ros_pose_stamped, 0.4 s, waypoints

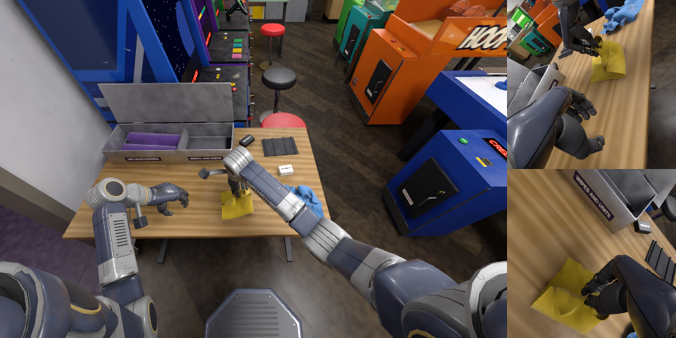R 489 67 71, -30 -7 -95, 93 21 -31, 0, tips 11 39 125, 23 48 125, 4 53 127, -13 47 122, -28 49 110. L 418 271 82, 0 0 -100, -65 76 0, 37, tips 15 -21 124, 21 -73 126, 4 -73 125, -13 -73 121, -28 -75 109. Base. Head 0 52. Camera 109 1 709, 61 0 -79, 0 -100 0
right_pose: {position: {x: 0.4888, y: 0.0674, z: 0.0706}, orientation: {x: -0.618, y: -0.770, z: 0.122, w: 0.099}}
right_gripper: {position: 0.0000}
right_thumb: {thumb_x: 0.0110, thumb_y: 0.0388, thumb_z: 0.1250}
right_index: {index_x: 0.0231, index_y: 0.0476, index_z: 0.1248}
right_middle: {middle_x: 0.0041, middle_y: 0.0527, middle_z: 0.1267}
right_ring: {ring_x: -0.0125, ring_y: 0.0473, ring_z: 0.1219}
right_little: {little_x: -0.0280, little_y: 0.0488, little_z: 0.1097}
left_pose: {position: {x: 0.4183, y: 0.2711, z: 0.0821}, orientation: {x: -0.349, y: 0.937, z: 0.000, w: 0.001}}
left_gripper: {position: 0.0367}
left_thumb: {thumb_x: 0.0151, thumb_y: -0.0209, thumb_z: 0.1241}
left_index: {index_x: 0.0209, index_y: -0.0726, index_z: 0.1256}
left_middle: {middle_x: 0.0039, middle_y: -0.0727, middle_z: 0.1254}
left_ring: {ring_x: -0.0128, ring_y: -0.0728, ring_z: 0.1213}
left_little: {little_x: -0.0275, little_y: -0.0749, little_z: 0.1092}
base: {forward: 0.0000, left: 0.0000, turn_left: 0.000}
head: {pan: 0.001, tilt: 0.908}

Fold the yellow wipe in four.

right_pose: {position: {x: 0.5028, y: 0.0707, z: 0.0510}, orientation: {x: -0.612, y: -0.764, z: 0.159, w: 0.130}}
right_thumb: {thumb_x: 0.0176, thumb_y: 0.0662, thumb_z: 0.1140}
right_index: {index_x: 0.0195, index_y: 0.0367, index_z: 0.1201}
right_middle: {middle_x: 0.0046, middle_y: 0.0424, middle_z: 0.1224}
right_ring: {ring_x: -0.0125, ring_y: 0.0472, ring_z: 0.1219}
right_little: {little_x: -0.0275, little_y: 0.0496, little_z: 0.1096}
left_pose: {position: {x: 0.4182, y: 0.2710, z: 0.0820}, orientation: {x: -0.349, y: 0.937, z: 0.000, w: 0.001}}
left_gripper: {position: 0.0365}
left_thumb: {thumb_x: 0.0149, thumb_y: -0.0207, thumb_z: 0.1239}
left_index: {index_x: 0.0210, index_y: -0.0725, index_z: 0.1257}
left_middle: {middle_x: 0.0044, middle_y: -0.0730, middle_z: 0.1257}
left_little: {little_x: -0.0276, little_y: -0.0751, little_z: 0.1092}
